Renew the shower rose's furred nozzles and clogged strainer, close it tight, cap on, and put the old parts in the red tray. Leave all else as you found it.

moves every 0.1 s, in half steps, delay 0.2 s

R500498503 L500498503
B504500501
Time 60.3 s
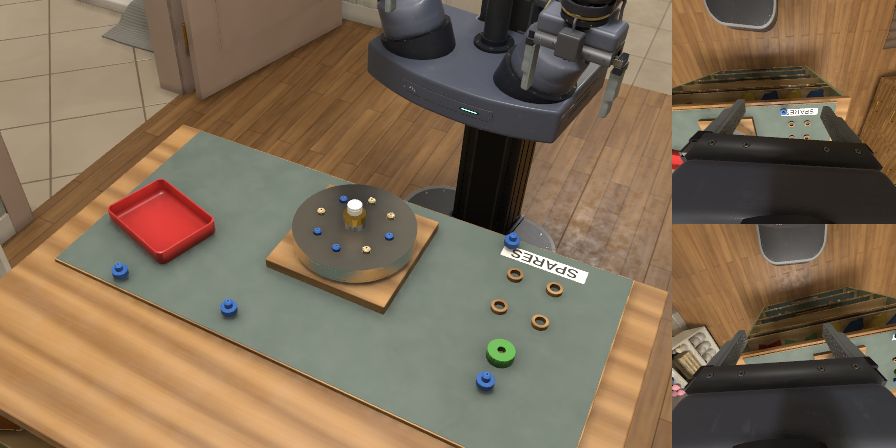C543 R508646549500600500580500440110e504583627 L581651479500600500580500440110e627585542

B514501505
R500500500 L500500500 B527502509
B541503513
B552504517
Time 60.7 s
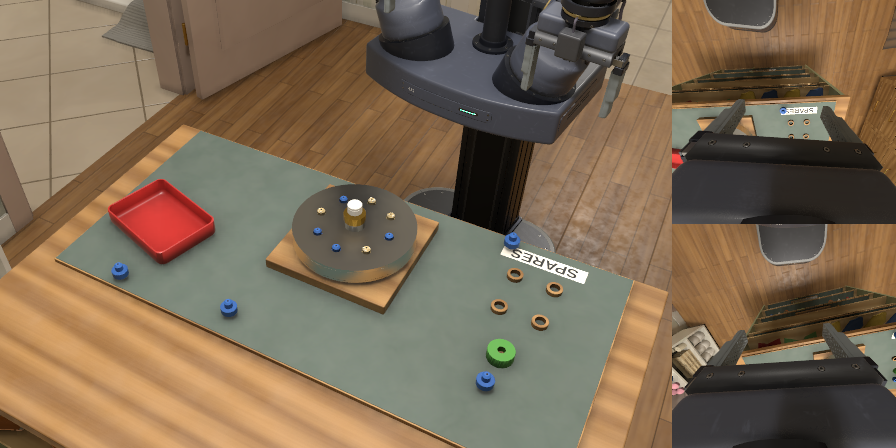C543 R506645544500600500581500441110e501583622 L580650476500600500581500441110e625585538

B558505520
B562506521
B564506521
B562505520
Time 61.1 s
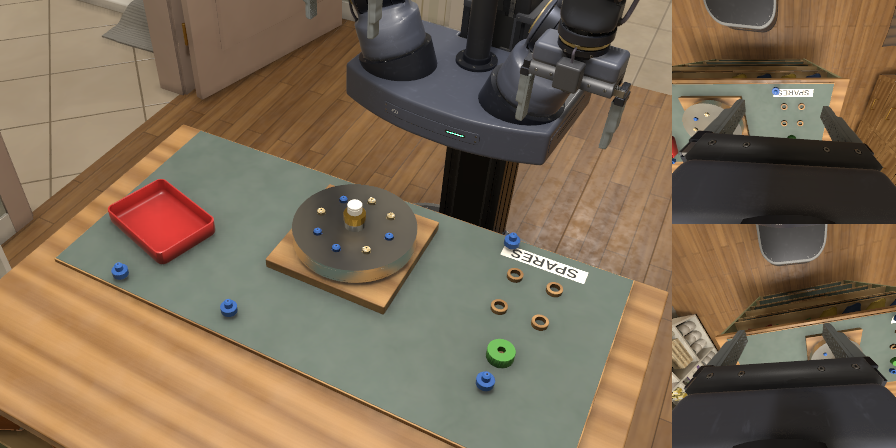C543 R496646516500600500584500446110e488583597 L574651452500600500584500446110e617585521

B556504519
B547504516
B536503512
B522502507
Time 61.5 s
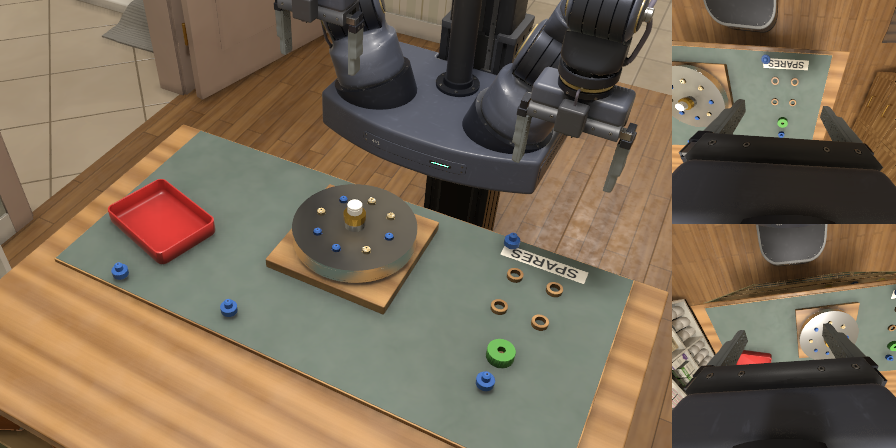C543 R490646494500600500587500450110e477583572 L571651434500600500587500451110e609585503

hold
hold
hold
hold
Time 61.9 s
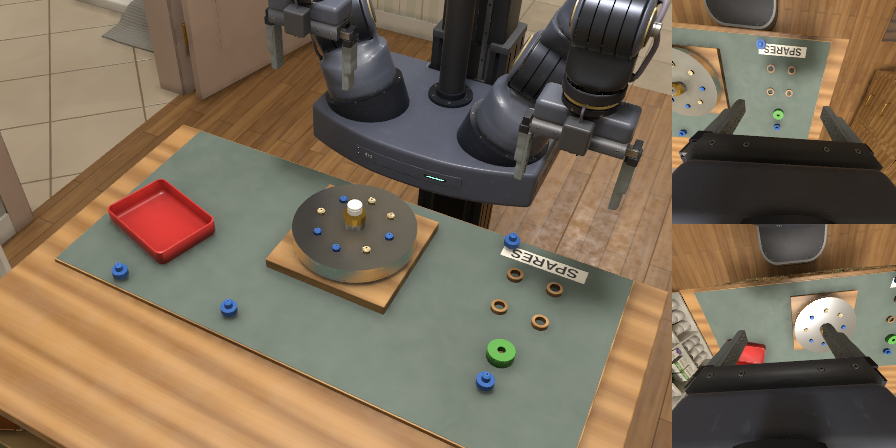C543 R489646489500600500587500452110e474583566 L571650430500600500587500452110e608585499

hold
hold
hold
hold
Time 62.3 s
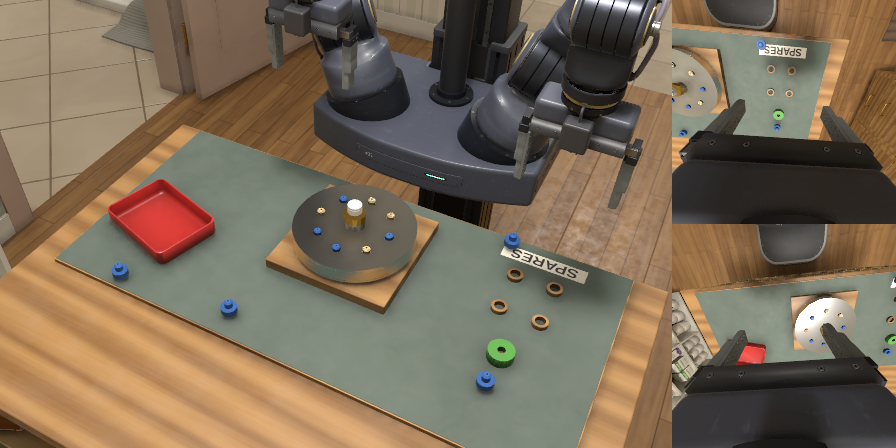C543 R488646489500600500587500452110e474583566 L570651429500600500587500452110e608585498

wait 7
R500498503
hold
R501498504
hold
hold
R507512484500500500460
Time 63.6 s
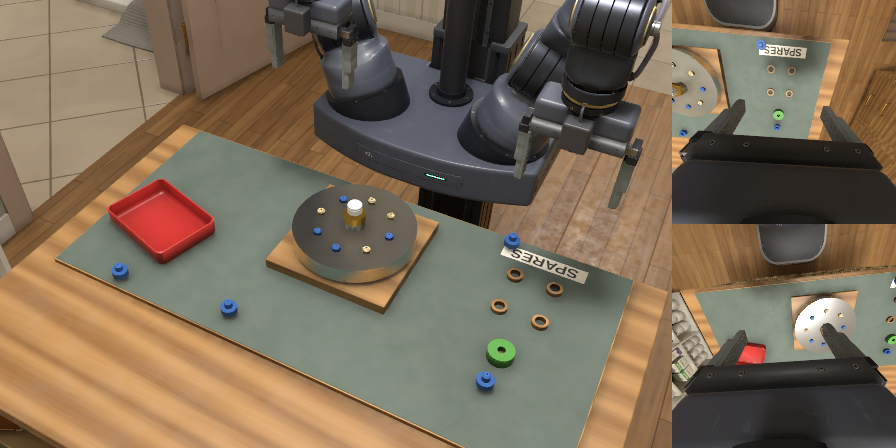C543 R489646489500600500587500452110e474583566 L570651430500600500587500452110e608585498

R516526465500500500460
R527540442500502500460
R536548428
R540556421
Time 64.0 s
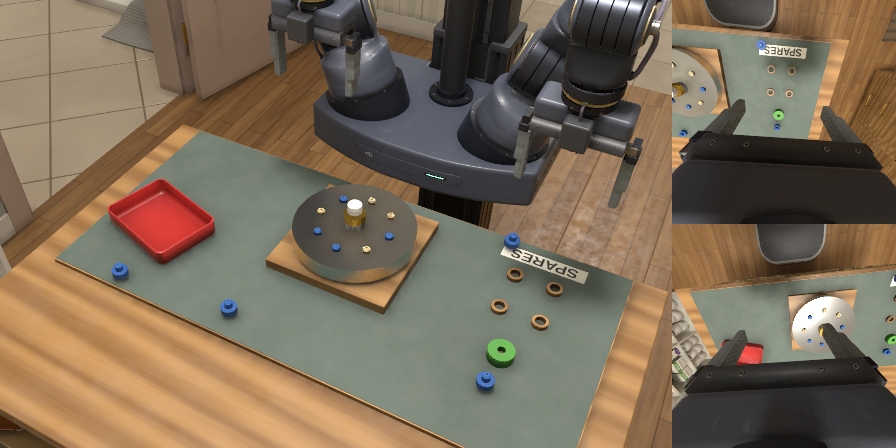C543 R491649484500600501587500451110e475584558 L570651430500600500587500452110e608585498

R540558418497502500460
R539556420497502500460
R536550425497502500468
R529540441
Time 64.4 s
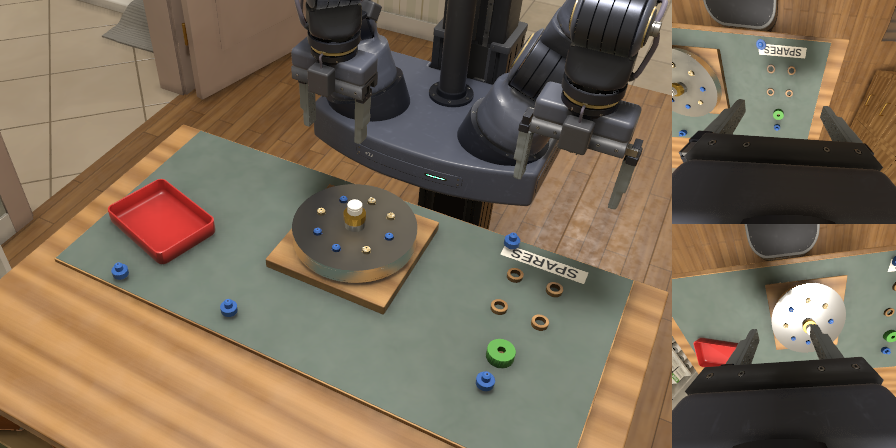C543 R500663464500600500587500450053e479588538 L570651430500600500587500452110e608585498

R520528461
R510514482
R503504494
hold
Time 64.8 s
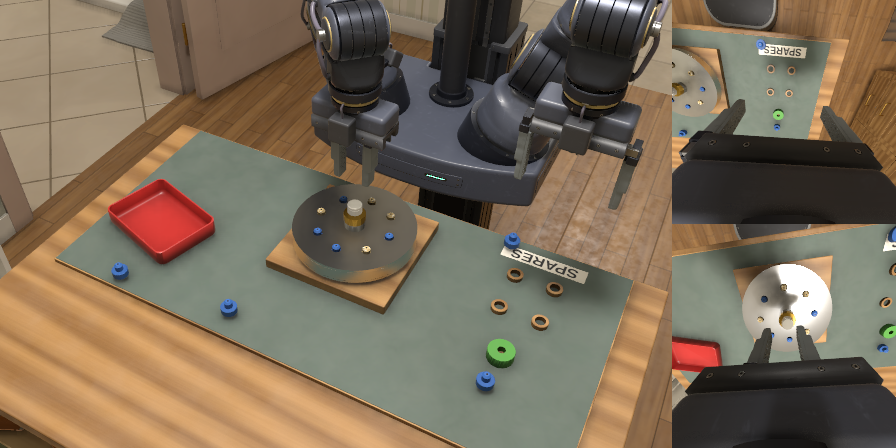C543 R504669455500600500586500450035e482593528 L570651429500600500587500452110e608585498

hold
hold
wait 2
R497516503
R497534503
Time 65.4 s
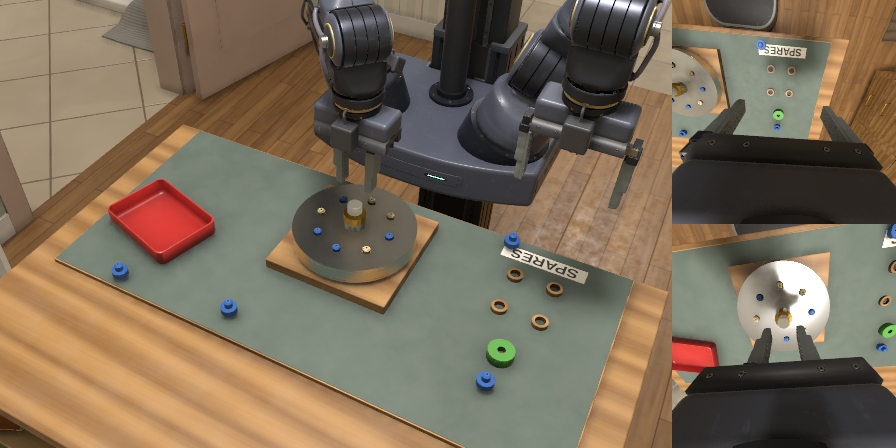C543 R505669454500600500586500450035e482593528 L570651430500600500587500452110e608585498

R499544501
R500544503
R500540503
R500528503
